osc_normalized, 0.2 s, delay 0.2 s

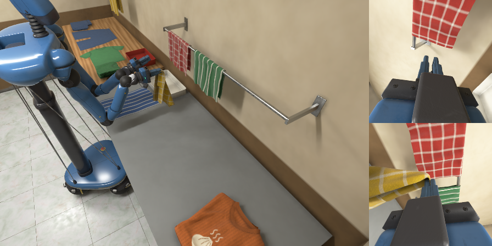R 592 -282 410, 100 0 4, -4 0 100, 3. L 597 -92 412, 95 0 31, 31 0 -95, 12. Base. Camera 129 -1434 1133, 35 62 -70, 87 -50 -1

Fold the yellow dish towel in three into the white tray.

[0.000, 0.000, 0.000, 0.000, 0.000, 0.000, 0.90, 0.000, 0.000, 0.000, 0.000, 0.000, 0.000, 0.74, 0.000, 0.000, 0.000]
